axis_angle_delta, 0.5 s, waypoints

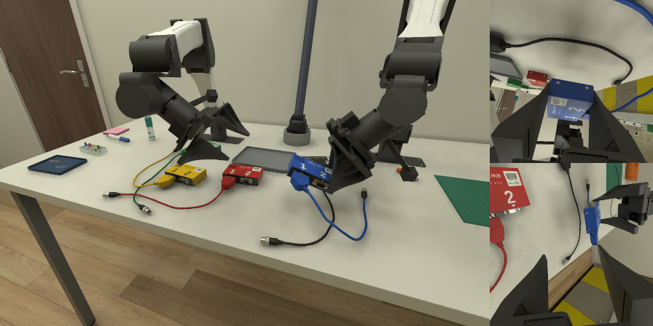R 429 -66 945, -10 77 -63, -7 62 78, 75. L 397 145 879, 7 -70 -71, 99 12 -2, 60. Camera 868 135 1138, -83 -34 -44, -36 93 -2

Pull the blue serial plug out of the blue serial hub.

right position: 1.1 8.1 -0.2; rotation: 1.00 0.08 0.06 16.4
left gripper: 5.0
